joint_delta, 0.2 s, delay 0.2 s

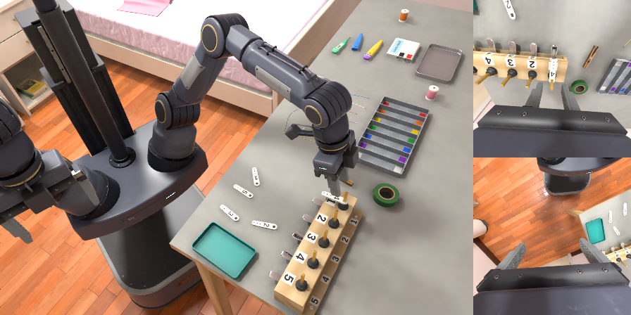R joints -20 15 10 59 -22 115 22, 408 -178 303, 0 0 -100, 0 100 0, 110. L joints 0 28 -4 62 -23 75 19, 585 341 134, 23 9 -97, -37 93 0, 37. Torso joints 289. Base. Camera 876 -85 827, -56 32 -77, 58 81 -8

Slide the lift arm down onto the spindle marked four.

L504501499514500483502500 B500500500
